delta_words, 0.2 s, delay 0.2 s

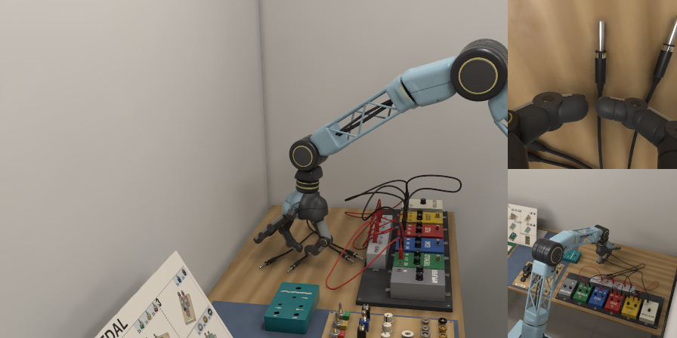R 97 685 1603, -8 100 5, -84 -10 53, 6, tips 0 -16 158, 30 125 157, 0 13 160, -30 125 157. Base. Camera 722, -1 27 96, 100 5 0

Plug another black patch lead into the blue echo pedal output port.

R left 4 down 5 near 1 tipaway 0 close 1t500500500i500500500m500500500r500500500 B500500500
